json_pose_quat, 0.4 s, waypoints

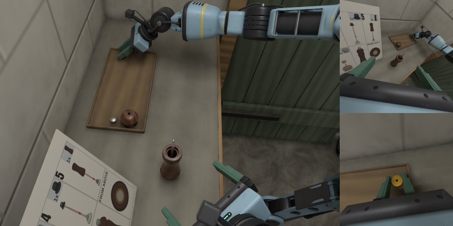R 677 -520 30, 71 7 -70, 10 -99 0, 30. L 413 81 280, 47 -68 -56, -68 -68 25, 110. Base. Camera 462 279 766, 2 -60 -80, -99 -9 5
{"right": {"position": [0.677, -0.520, 0.030], "rotation": [0.020, -0.921, -0.047, -0.386], "gripper": 0.030}, "left": {"position": [0.413, 0.081, 0.280], "rotation": [0.278, 0.838, -0.284, 0.375], "gripper": 0.110}, "base": [0.000, 0.000, 0.000]}

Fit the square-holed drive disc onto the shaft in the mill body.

{"right": {"position": [0.676, -0.515, 0.055], "gripper": 0.023}}
